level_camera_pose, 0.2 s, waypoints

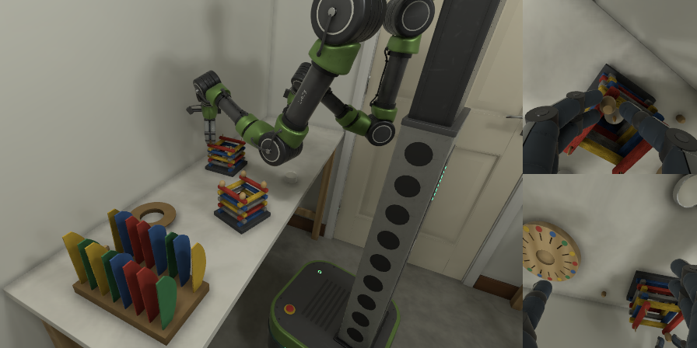R 119 408 1144, -24 95 19, -19 14 -97, 125, tips 0 -72 145, 12 71 146, -12 70 146. L -175 463 1075, 0 100 0, -11 0 99, 18, tips 0 19 147, 12 -16 148, -12 -17 147. Base. Camera 1381, 3 50 87, 100 -5 0
R530602536476595519481514403125t500500500i500500500m500500500 L456616519500600500489500599018t500500500i500500500m500500500 B500500500

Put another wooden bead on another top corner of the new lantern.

L456616519500600500489500599021t500501499i500498499m500498500
